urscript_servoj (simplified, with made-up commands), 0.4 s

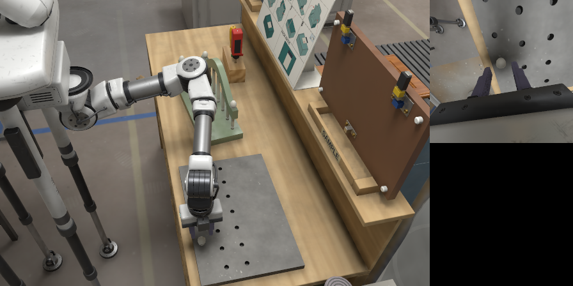R joints -3 103 98 110 80 79 -14, 540 -364 77, 0 1 -100, 100 -1 0, 40. Torso joints 631. Camera 448 -966 1079, 15 68 -72, 98 -21 0
servoj([-0.0610, 1.7969, 1.7096, 1.9128, 1.3979, 1.3725, -0.2418])
rq_move(161)
set_torso([0.631])

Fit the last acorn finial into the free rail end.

servoj([-0.0549, 1.7901, 1.7177, 1.9118, 1.4081, 1.3636, -0.2474])
